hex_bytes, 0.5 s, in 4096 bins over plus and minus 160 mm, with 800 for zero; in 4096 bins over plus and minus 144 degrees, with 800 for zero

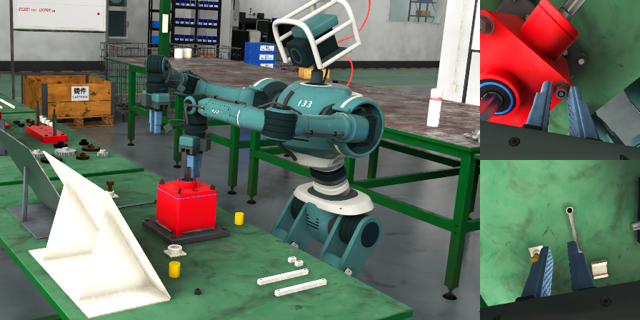R -253 410 2121, 0 100 -1, 56 -1 -83, 20. L -109 498 1904, 0 100 0, 44 0 90, 20. Base. Camera 654, 1 23 97, 100 -6 0

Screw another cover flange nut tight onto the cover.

800800800800800800D1B80A7FF7F47FF8005A1D1B800800800
